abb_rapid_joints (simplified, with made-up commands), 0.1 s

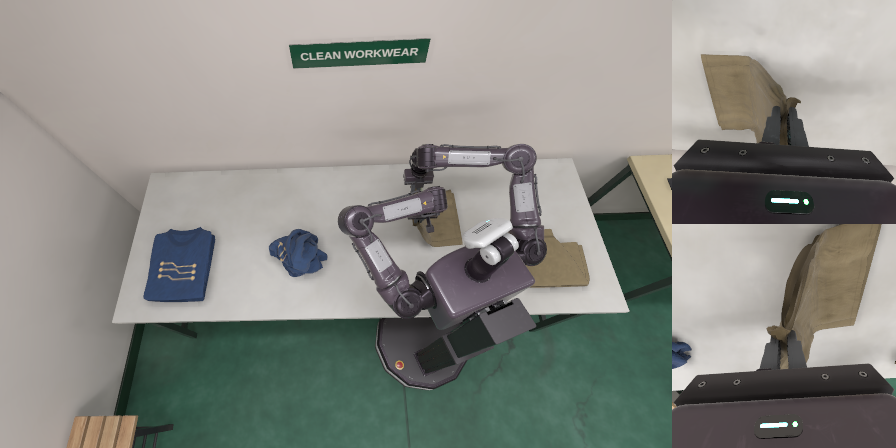R joints 127 14 -120 88 -72 42 0, 499 -60 272, -9 3 -100, -34 -94 1, 9. L joints 125 16 -99 117 -74 23 173, 371 -9 272, 11 -4 -99, 35 94 0, 8. Torso joints 732. Base. Camera -117 483 1554, 42 -13 -90, -37 -93 -4
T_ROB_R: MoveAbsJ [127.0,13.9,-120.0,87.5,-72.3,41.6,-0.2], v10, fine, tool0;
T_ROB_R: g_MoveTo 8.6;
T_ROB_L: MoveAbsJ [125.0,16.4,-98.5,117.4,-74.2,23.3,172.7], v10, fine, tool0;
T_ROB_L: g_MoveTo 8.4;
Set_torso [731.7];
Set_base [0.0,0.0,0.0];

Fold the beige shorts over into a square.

T_ROB_R: MoveAbsJ [126.6,14.0,-120.2,87.9,-71.6,41.0,0.2], v200, fine, tool0;
T_ROB_R: g_MoveTo 6.7;
T_ROB_L: MoveAbsJ [124.4,16.4,-98.9,117.6,-73.9,22.6,172.9], v200, fine, tool0;
T_ROB_L: g_MoveTo 4.1;
Set_torso [757.4];
